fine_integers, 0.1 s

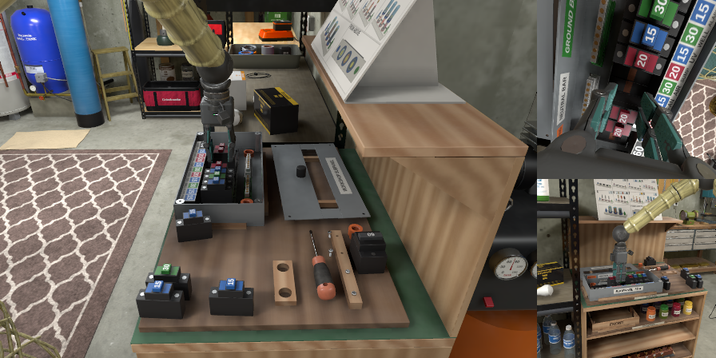R 772 54 93, 1 0 -100, -91 41 -1, 41. Camera 471 -845 558, 38 77 -50, 90 -44 1
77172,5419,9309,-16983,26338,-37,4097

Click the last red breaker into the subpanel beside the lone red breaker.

77149,5409,7892,-17027,26372,22,3043
